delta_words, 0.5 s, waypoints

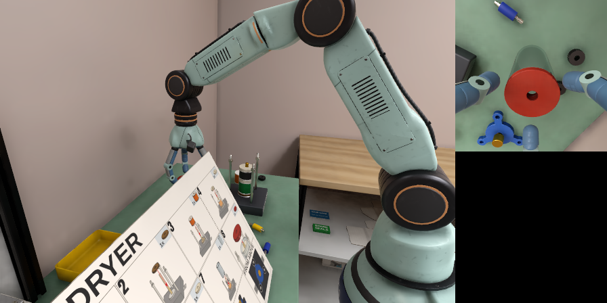R -106 324 678, 0 100 0, -97 0 24, 69, tips 0 -43 147, 37 22 147, -37 21 146. Base. Camera 448, 1 35 94, 100 -3 0

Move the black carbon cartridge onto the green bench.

R right 80 up 69 away 29 tipaway 0 close 11t500505500i496498500m504498500 B500500500
